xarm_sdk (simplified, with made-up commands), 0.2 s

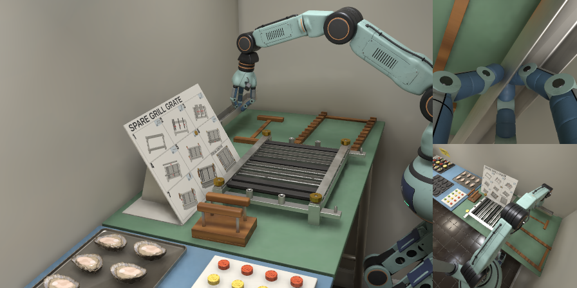R 607 -271 109, 16 -5 -99, 95 -28 17, 0, tips 0 -9 145, 6 4 145, -5 4 146. Base. Camera 409 1447 664, 16 -91 -38, -99 -15 -4
arm.set_servo_cartesian([607.0, -271.3, 109.0, 170.2, -0.1, 73.6])
arm.set_gripper_position(0)
arm.move_thumb(0.0, -9.2, 145.4)
arm.move_index(5.5, 4.4, 144.8)
arm.move_middle(-4.8, 4.2, 145.6)
base.move(0.0, 0.0, 0.0)

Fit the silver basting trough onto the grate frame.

arm.set_servo_cartesian([562.9, -244.5, 123.1, 170.4, -0.1, 73.6])
arm.set_gripper_position(133)
arm.move_thumb(0.0, 12.0, 132.0)
arm.move_index(-19.3, -11.0, 123.7)
arm.move_middle(20.0, -11.9, 123.8)
base.move(0.0, 0.2, 0.0)
